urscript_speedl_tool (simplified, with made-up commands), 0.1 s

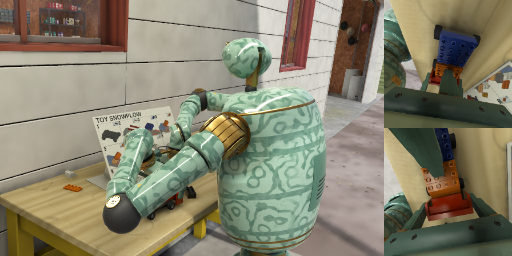R -39 542 1203, -12 99 -13, -78 -1 62, 95. L -84 514 1145, 27 89 37, -79 -1 61, 0. Base. Camera 590, 2 25 97, 100 -8 0

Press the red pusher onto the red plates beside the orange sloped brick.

right: speedl(in_tool([-0.005, -0.004, 0.044, 0.00, 0.00, 0.00]), a=5)
right: rq_move(63)
left: speedl(in_tool([0.000, 0.000, 0.000, 0.00, 0.00, 0.00]), a=5)
left: rq_move(255)
set_base([0.000, 0.000, 0.00])
